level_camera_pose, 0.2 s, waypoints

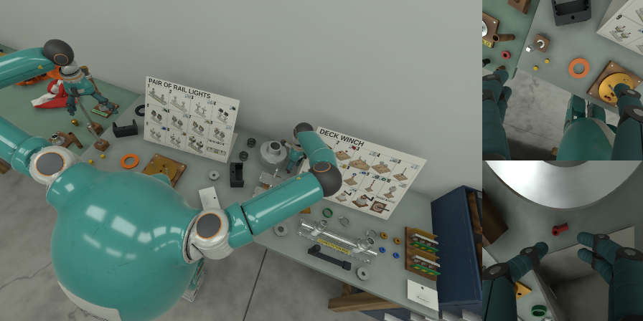R 316 904 588, 9 100 -2, 60 -3 80, 36, tips 0 -27 146, 12 26 147, -12 27 147. L -493 688 656, 0 100 1, 100 0 6, 126, tips 0 75 145, 12 -74 147, -12 -74 147. Base. Camera 954, 7 83 56, 100 -9 0
R579726397509600498560497580036t500500500i500500500m500500500 L377672414500600501600500506126t500500500i500500500m500500500 B500500500

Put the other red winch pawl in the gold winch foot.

R579727397509600498559497580035t500501499i500499500m500498500
